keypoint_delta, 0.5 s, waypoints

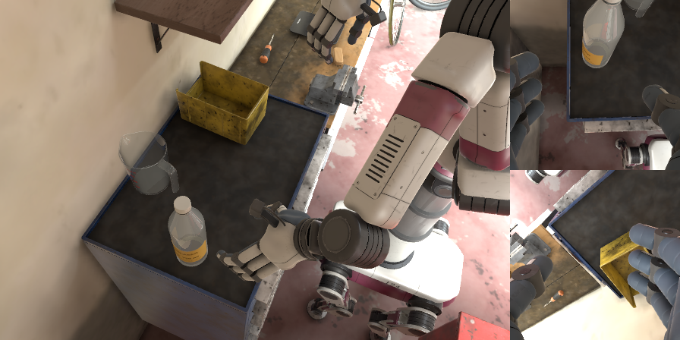R 200 535 685, 1 100 0, -83 0 -55, 65, tips 0 -46 145, 23 37 147, 0 37 147, -23 37 147. L 22 653 295, -58 74 34, 46 -4 89, 87, tips 0 51 146, 23 -54 147, 0 -54 147, -23 -54 147. Camera 957, 4 83 56, 100 -5 0

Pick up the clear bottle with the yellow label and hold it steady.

R488506494500501474500501527t500509500i500498500m500498500r500498500 L512620494465428541443428522t500509498i500495499m500495499r500495499
